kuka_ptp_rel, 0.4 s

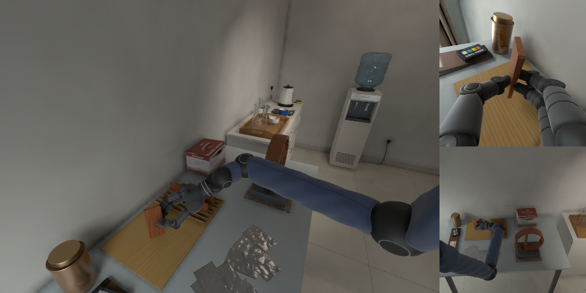R joints 3 29 29 78 -62 -13 97, 773 -622 117, 79 35 -51, 48 -87 15, 5, tips 0 -14 176, 15 14 177, -15 13 178. Torso joints 913. Base. Camera 509 -146 657, 11 -89 -45, -99 -12 0

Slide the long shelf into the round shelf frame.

PTP_REL {A1 -8.87, A2 1.35, A3 5.16, A4 11.13, A5 -1.07, A6 1.09, A7 -2.31}
GRIP(0.0)
